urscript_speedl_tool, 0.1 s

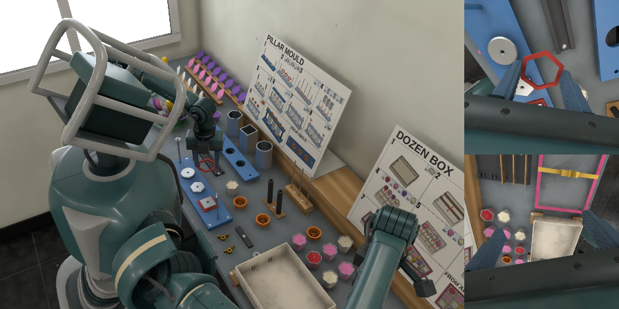R 260 760 442, 0 100 0, -66 0 -75, 110. L -94 918 1000, 0 100 1, 100 0 -8, 54. Base. Camera 992, -1 66 75, 100 1 0

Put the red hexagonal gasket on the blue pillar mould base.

speedl(in_tool([0.000, 0.000, 0.000, 0.00, 0.00, 0.00]), a=5) # right
rq_move(0) # right
speedl(in_tool([-0.122, -0.080, 0.005, 0.01, 0.01, -1.30]), a=5) # left
rq_move(153) # left
set_base([0.000, 0.000, 0.00])
